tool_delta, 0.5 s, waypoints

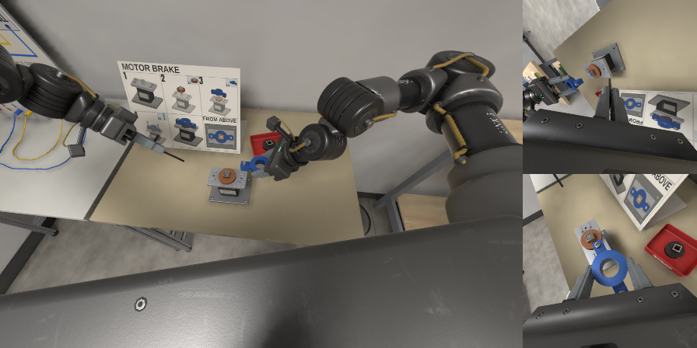R -2 447 298, -59 77 25, 39 0 92, 56. L -272 388 312, 60 80 -1, -60 45 66, 5. Base. Head -8 59. Camera 1466, 0 86 51, 100 0 0

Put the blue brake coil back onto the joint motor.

R570461552500500500490 L501500500500500499495 B500500500
